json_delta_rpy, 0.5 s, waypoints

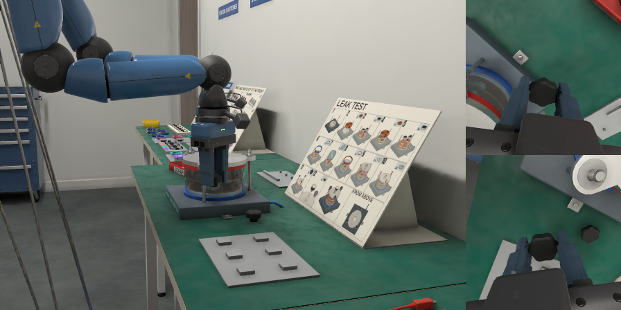R 441 -238 109, 1 0 -100, 83 56 1, 35. L 535 77 118, 0 -1 -100, 83 55 0, 35. Base. Camera 146 -1206 342, 32 93 -18, 94 -33 1

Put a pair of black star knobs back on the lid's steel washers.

{"right": {"position": {"x": 1.3, "y": 57.3, "z": 66.7}, "rotation": {"roll": 0.1, "pitch": 0.5, "yaw": 12.6}, "grip": 0.25}, "left": {"position": {"x": -56.7, "y": -47.0, "z": 60.7}, "rotation": {"roll": 0.1, "pitch": 0.1, "yaw": 12.7}, "grip": 0.25}, "base": {"forward": -0.1, "left": -0.1, "turn_left": 0.0}}
